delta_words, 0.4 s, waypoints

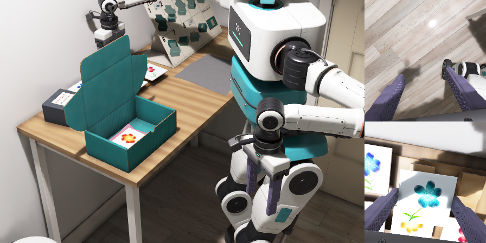R -275 1024 1866, 0 100 1, 54 -1 84, 99. L 198 933 1001, 0 100 0, -46 0 89, 78. Base. Camera 1106, 0 57 82, 100 0 0

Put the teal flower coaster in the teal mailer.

R right 150 up 8 near 43 tipnear 1 close 11 L right 0 B500500500
